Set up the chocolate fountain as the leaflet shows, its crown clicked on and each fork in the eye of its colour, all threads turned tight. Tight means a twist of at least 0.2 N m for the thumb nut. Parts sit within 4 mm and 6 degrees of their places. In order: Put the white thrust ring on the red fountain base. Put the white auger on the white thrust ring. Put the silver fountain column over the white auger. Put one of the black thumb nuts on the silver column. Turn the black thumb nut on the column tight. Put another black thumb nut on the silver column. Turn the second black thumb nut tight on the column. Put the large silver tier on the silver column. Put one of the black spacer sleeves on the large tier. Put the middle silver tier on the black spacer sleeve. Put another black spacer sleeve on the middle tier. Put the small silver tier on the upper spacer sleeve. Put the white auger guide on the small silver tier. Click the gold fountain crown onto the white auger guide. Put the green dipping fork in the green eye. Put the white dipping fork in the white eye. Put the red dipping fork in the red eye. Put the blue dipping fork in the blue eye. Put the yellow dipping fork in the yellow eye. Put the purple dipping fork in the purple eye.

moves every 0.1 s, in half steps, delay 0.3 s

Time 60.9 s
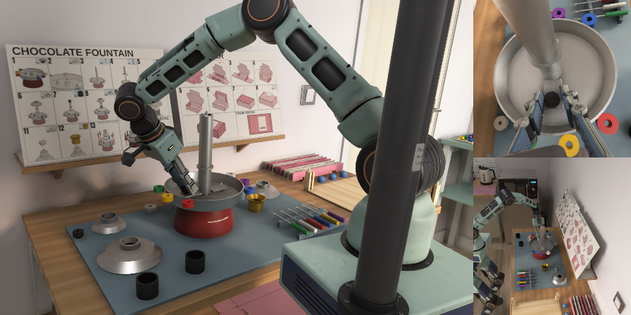C517 R472593491540583539572499430029e515486445

R470500465e486506492
R500500483
R530500516
R542500535
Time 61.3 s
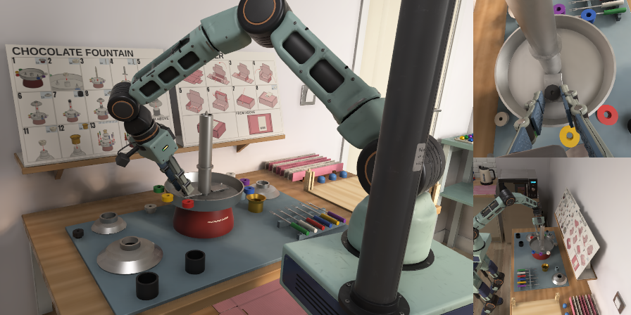C517 R466593487540583539572498430029e512488444

R530500535
R506498519
R475500488
R460500464
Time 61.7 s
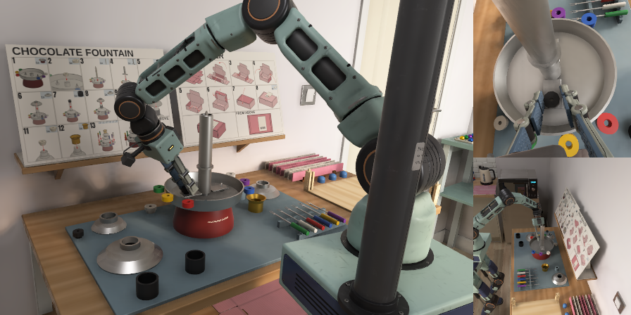C517 R471593491539583539572499430029e515486445

R473500464
R498500482
R527500513
R540500536e528490517
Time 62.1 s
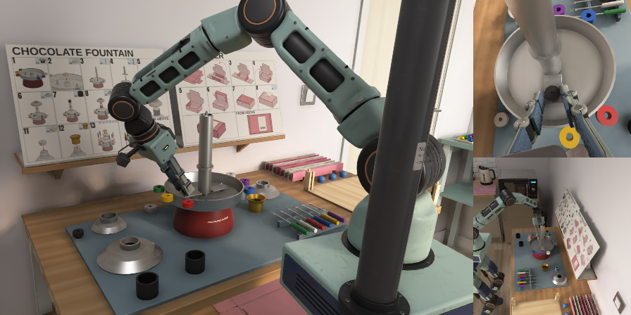C517 R467593488540583539571498430029e512488445

R531500535
R506500517
R475500488
R461500466
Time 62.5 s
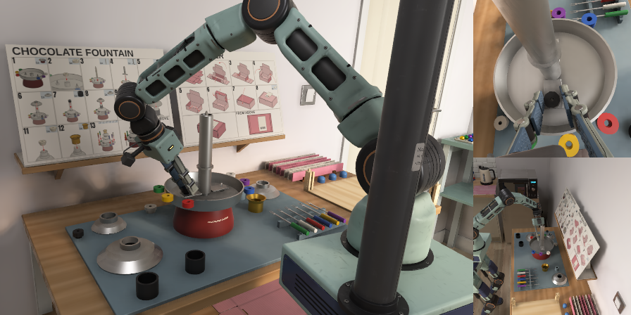C517 R471593491539583539572499430029e515486445

R481500478
R506500500
R517500511
hold
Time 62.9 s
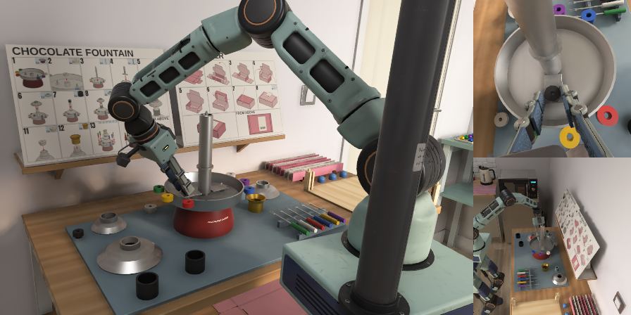C517 R467593488540583539571498430029e512488445

hold
hold
R492500486
R489500479
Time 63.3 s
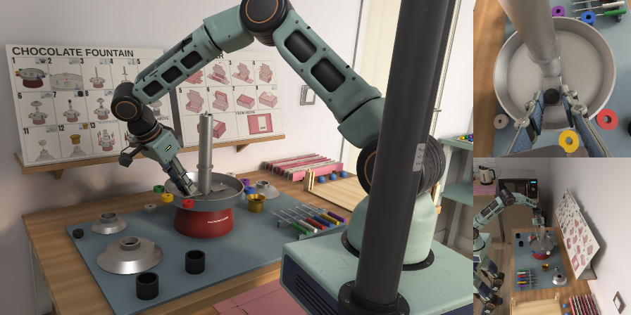C517 R469593489540583539571498430029e513487445

R508500501
R532500527500500500500
R528500534e517496517
R506500519e503508514
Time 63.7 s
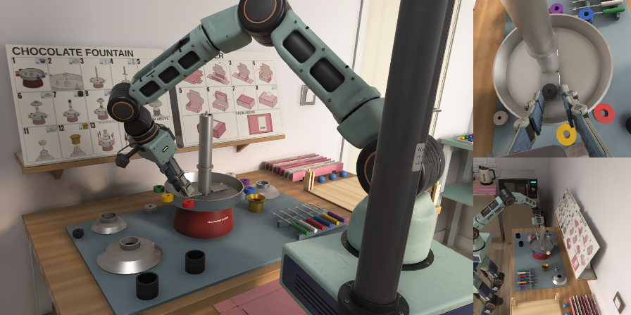C517 R468593487540583539572499430029e513487444

R475500488
R462500464
R473500464
R498500482
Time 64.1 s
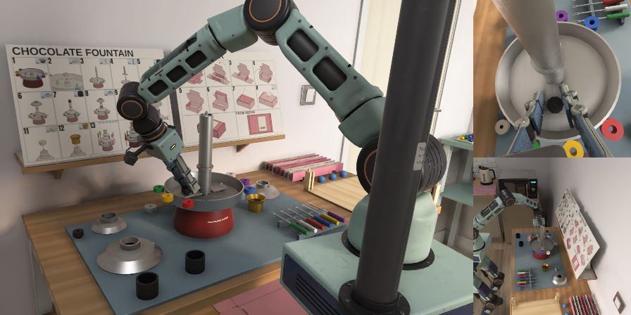C517 R470593491540583539571498430029e514487446

R527500514
R540500536
R531500535
R504500519
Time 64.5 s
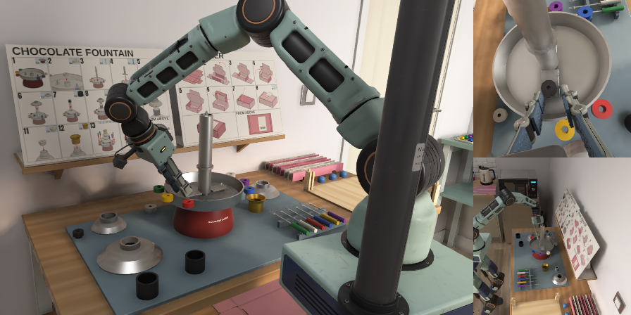C517 R468593488539583540572499431029e513487444

R475500488
R460500464
R471500463e486506491
R496500481
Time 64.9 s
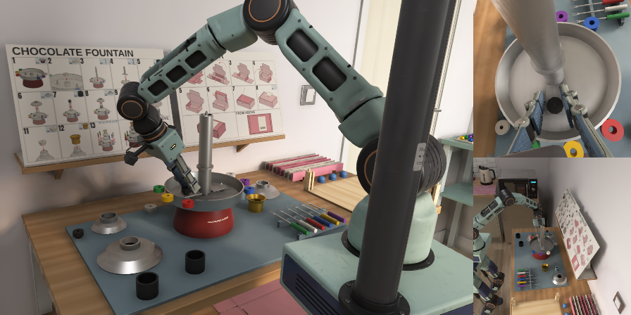C517 R470593491540583539571498430029e514487445

R529500515
R540500536
R531500535
R506500519
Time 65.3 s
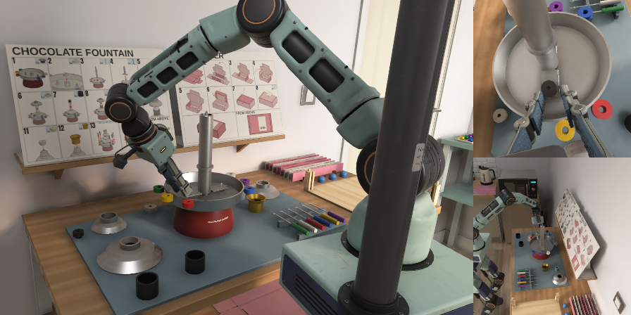C517 R467593487540583540572499430029e512487444

R475500488
R461500466
R479500477
R506500500
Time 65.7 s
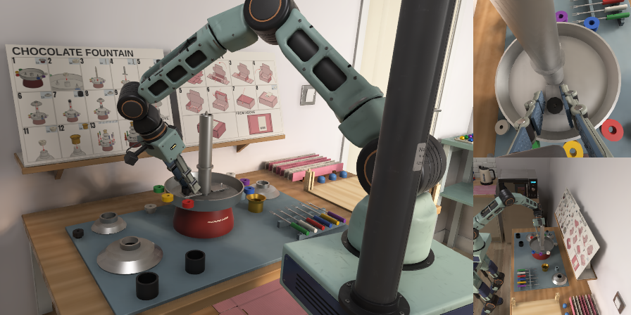C517 R471593492540583539571499430029e515486446

R515500510
hold
hold
R501500498500500500471
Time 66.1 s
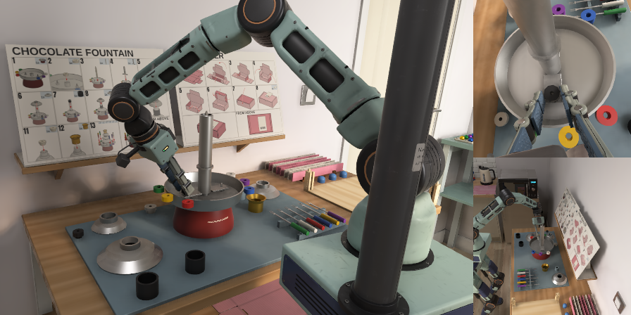C517 R469593489540583539571499430029e513487445

hold
hold
hold
R500500500500502500500
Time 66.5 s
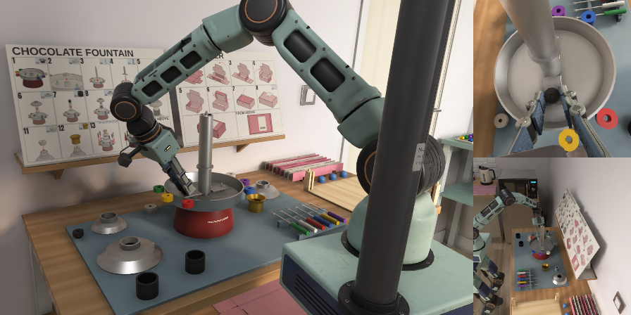C517 R469593489540583539572499430024e513487444

R500500500500512500500
R500500500500524500500e489522513
R499500502500530500500
R499500502500530500500
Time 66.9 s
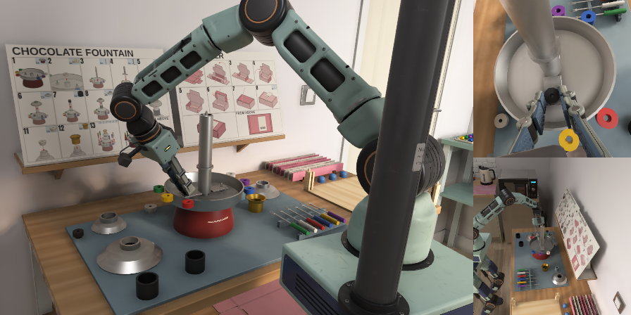C517 R469593489540583539571499429024e513487445

R499500502500530500500
R499500502500530500500
R499500502500530500500
R499500502500530500500
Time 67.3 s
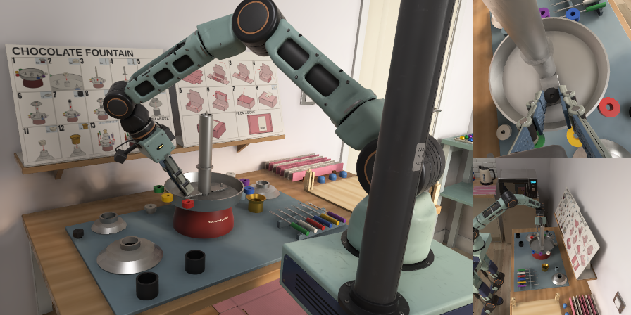C517 R468593490547583530555499416024e510492447

R501500503500532500500
R501500503500530500500
R502500501500522500500
R502500501500512500500
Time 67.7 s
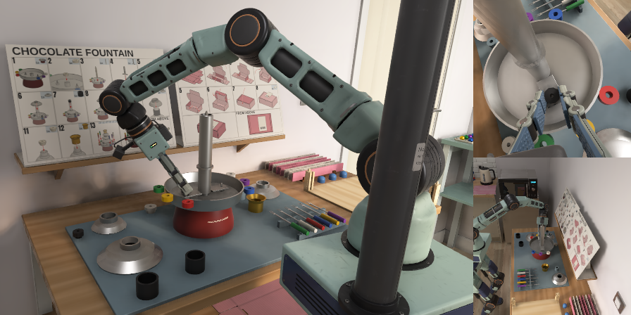C517 R468593490553583519536499407024e507497449

R502500501500508500500
hold
hold
R502500501500504500510
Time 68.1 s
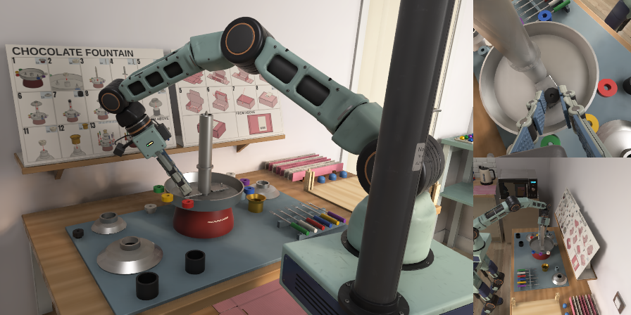C517 R468593490555583513526498403024e505501450

hold
R500500500
hold
hold
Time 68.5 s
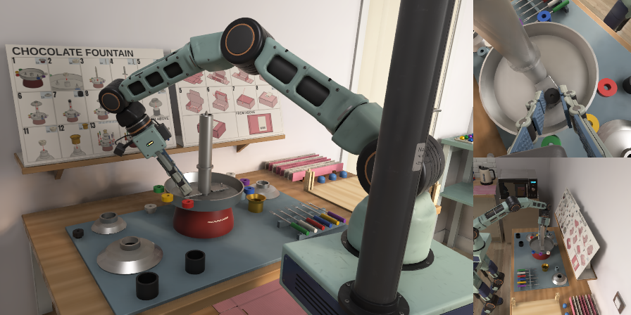C517 R468593490555583513525498403030e505502450

hold
R491486496
R481470493500498500504
R477458487500490500500
R482454480499480502500e508468484
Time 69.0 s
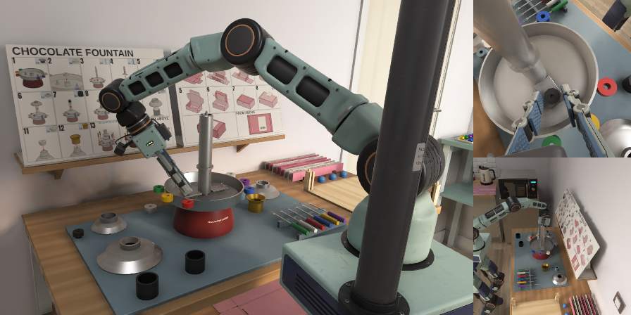C517 R468592490555583512524498403034e505502450

R497464469499462504500e534434479
R512480462498446506500e551414472
R509492459498438506500e553420469
R496498460496436505500
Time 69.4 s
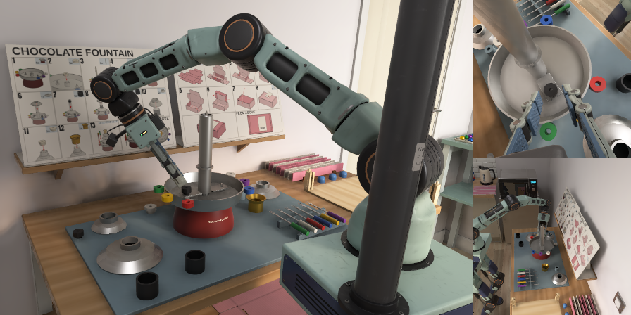C517 R464585488553583516531498405038e505498447

R480504462494436504500
R470508465495436502500
R461512466495436502500
R451516466495436502500
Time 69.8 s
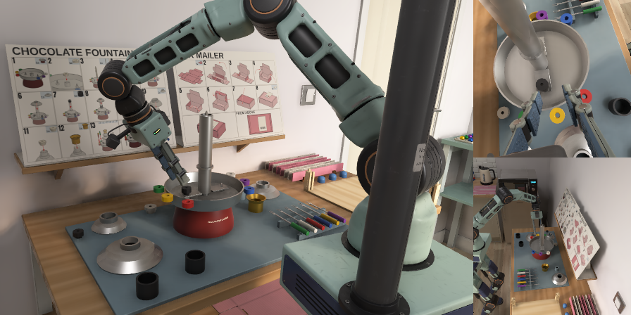C517 R464582478536586537573499432038e517480439

R444518468495436502500e510492502
R437518470496434500500e508498507
R434520471496436500500e503504510
R430522471496436500500
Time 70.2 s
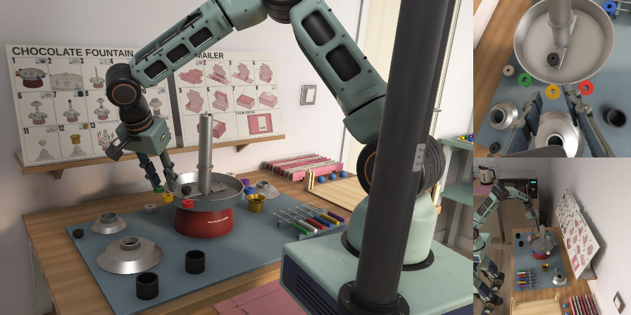C517 R457585472517587545595499468038e520476437

R429524478496436500500
R432526483496436500500
R435524490496436500500
R436524495496434499500e502532546
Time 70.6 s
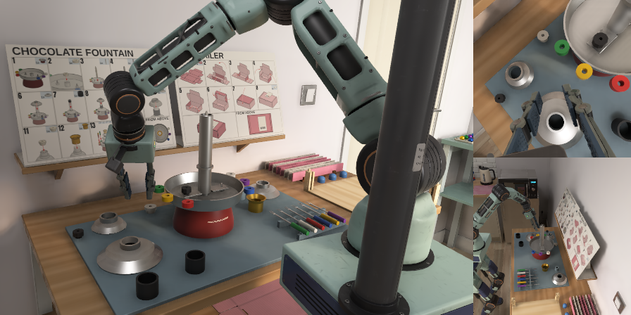C517 R441590464491589544597499523038e519478439

R437526504496436499500e502542556
R438528511496436499500e502552563
R441528520496434499500
R444528528496434499500
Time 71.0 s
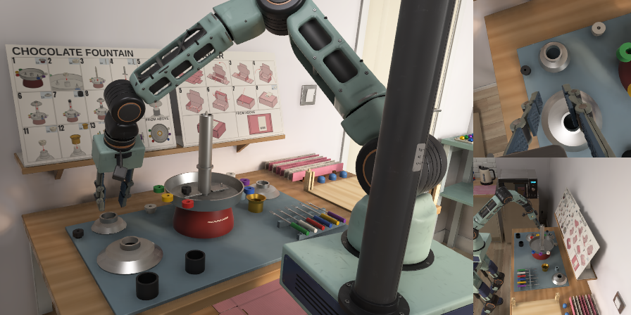C517 R427595462473591533576499565038e519485448

R450530537499436497500
R455530541499440497500
R473528532498454499500
R492526521500472500500
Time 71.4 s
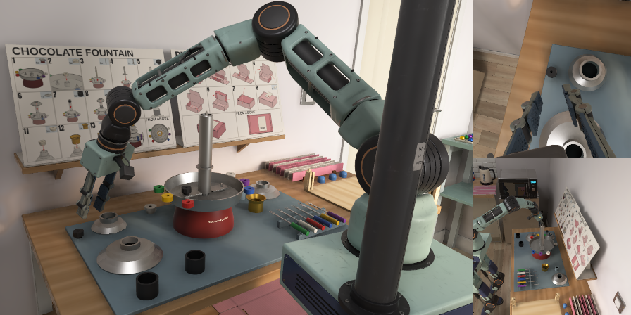C517 R415600466463592516542501591038e519496459

R502516505502486501500
R504508501e508508507
R504504500
hold
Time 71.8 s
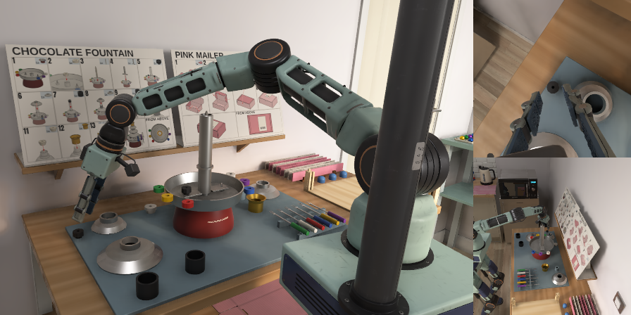C517 R409606473461592502508501600038e519512469

hold
R500502500
R500502500
hold
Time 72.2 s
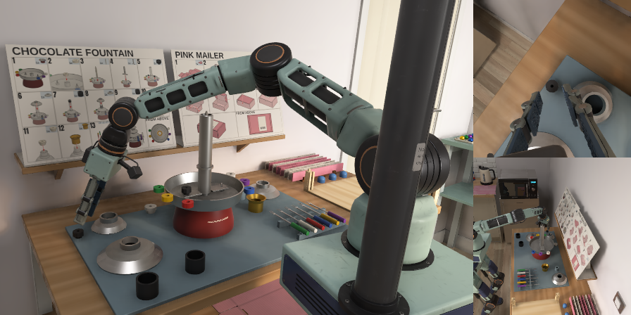C517 R410607473461592502507501600038e520513469

R500502500
R496512500
R489526500
R485536501
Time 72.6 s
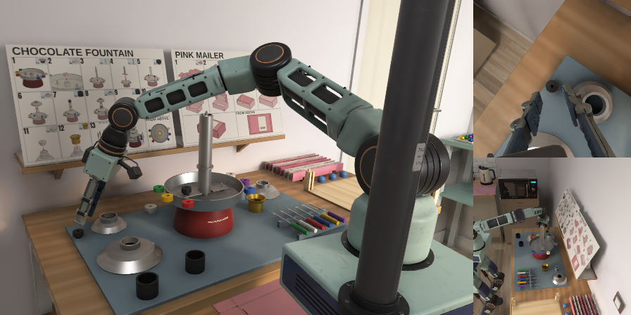C517 R410607473461592502507501600038e520513469

R484540503
R487534501
R489524500
R494514500
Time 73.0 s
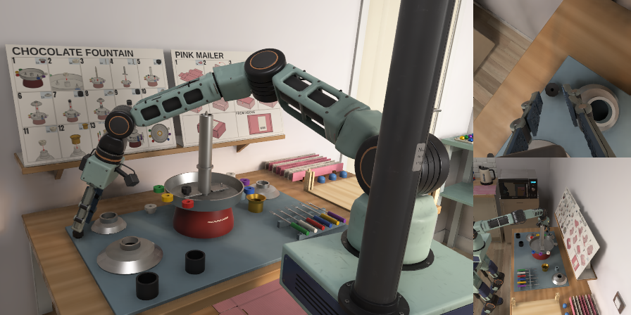C517 R407613473461592502507501600038e517516469

R496508499
R498504499
hold
R500500500500500500462
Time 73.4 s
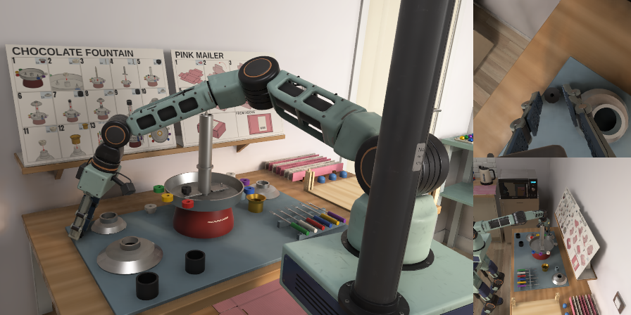C517 R405618473461592502507501600038e514521468

hold
hold
hold
hold
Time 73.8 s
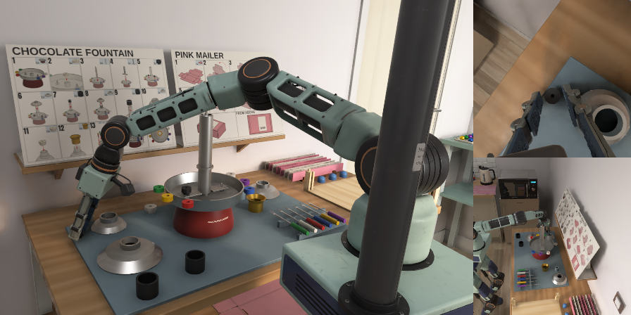C517 R405618473461592502507501600028e514521468

hold
hold
hold
R500482500
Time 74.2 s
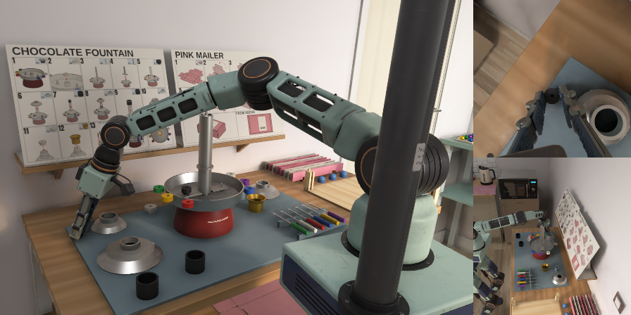C517 R405618473461592502507501600025e514521468

R504462500500498500500
R522438500500494500500e531464509
R543422499501490498500e551452517
R572418497499486497500
R594424495499480497500
